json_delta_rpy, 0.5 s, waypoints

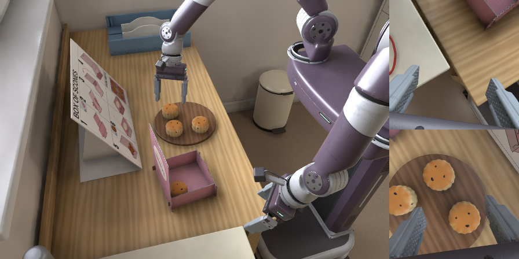R 515 -265 109, 15 33 -93, 90 -44 -1, 82. L 413 233 120, 34 -31 -89, -68 -73 0, 94. Base. Camera 683 579 803, -21 -68 -70, -96 29 1

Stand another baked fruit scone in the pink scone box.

{"right": {"position": {"x": -4.8, "y": -33.8, "z": -1.5}, "rotation": {"roll": -1.3, "pitch": 0.5, "yaw": 1.5}}, "left": {"position": {"x": 0.0, "y": -0.1, "z": 0.0}}, "base": {"forward": -0.1, "left": 0.0, "turn_left": 0.0}}
